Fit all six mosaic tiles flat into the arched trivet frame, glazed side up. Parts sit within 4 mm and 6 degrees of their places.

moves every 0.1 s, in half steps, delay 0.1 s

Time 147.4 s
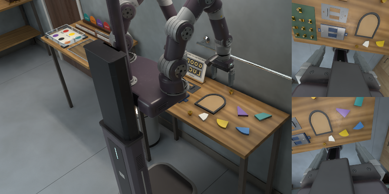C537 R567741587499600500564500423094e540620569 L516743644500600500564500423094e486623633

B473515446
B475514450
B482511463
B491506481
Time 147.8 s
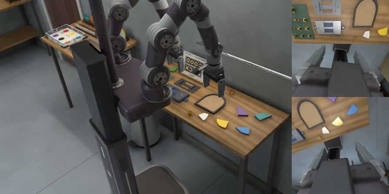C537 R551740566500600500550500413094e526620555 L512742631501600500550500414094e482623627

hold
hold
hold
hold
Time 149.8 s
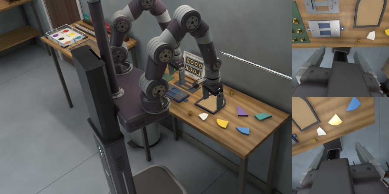C537 R551759565500600500548500412094e524636553 L513760630501600500549500413094e483639626

R500538500e500542500 L498540499e500542500
R498540499e500542500 L500538500e500540500
R498538499e498540499 L498536499e498540499
R498536499e498540499 L498538499e498540499
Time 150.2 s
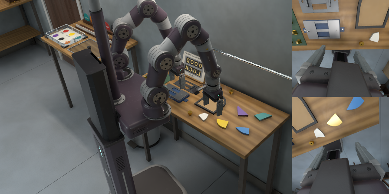C537 R551768565499600500548500412094e524646553 L513769630501600500549500413094e483648626

R498534499e496538499 L498536499e498538499
R497526501e492532498 L497526501e492532499
R497512501e494518498 L497512501e492516499
hold
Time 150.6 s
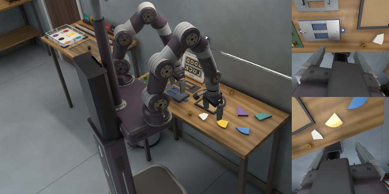C537 R551775565500600500548500412094e523654553 L513776630501600500549500413094e482656626

hold
hold
hold
L497506535500504500479
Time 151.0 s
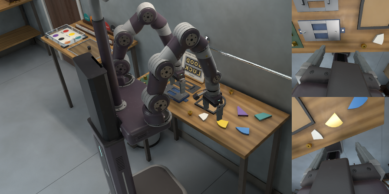C537 R551775565500600500548500412094e523654553 L513776630501600500549500413094e481657626

L498514571500510500500
L496520596500514500500
L496520608500516500500
R498498499 L497522613500520500500
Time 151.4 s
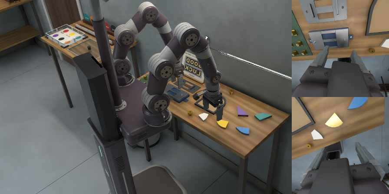C537 R551775565500600500548500412094e523654553 L512780647500600499541499409073e483659634

L496522615503522499500
L496522615503522499500
L496522615502524501500
L498522617502524501500
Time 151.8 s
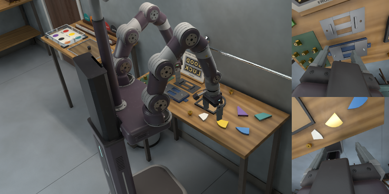C537 R551775565500600500548500412094e522654553 L512785672501600499525499403073e484666650

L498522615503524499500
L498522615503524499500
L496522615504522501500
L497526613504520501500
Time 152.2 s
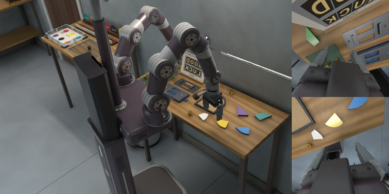C537 R551775565500600500548500412094e522654553 L512790698500600499507499400073e483676666

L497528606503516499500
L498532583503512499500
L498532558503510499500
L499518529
